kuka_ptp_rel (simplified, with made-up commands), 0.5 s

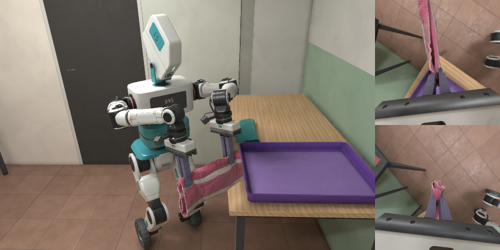R joints 103 15 -85 43 -91 94 -72, 662 -171 189, 20 4 -98, -96 -17 -21, 8. L joints 107 2 -93 46 -86 93 -36, 621 46 189, 20 3 -98, -96 -17 -21, 9. Torso joints 269. Base. Camera 1414 -527 813, -81 40 -43, 46 89 -5

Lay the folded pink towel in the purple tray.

R: PTP_REL {A1 0.06, A2 -0.05, A3 0.03, A4 -0.02, A5 0.02, A6 0.02, A7 0.03}
R: GRIP(4.3)
L: PTP_REL {A1 0.08, A2 0.13, A3 -0.02, A4 0.36, A5 0.00, A6 0.06, A7 0.71}
L: GRIP(5.3)
SET_base({forward 91.8, left 13.9, turn_left 17.46})
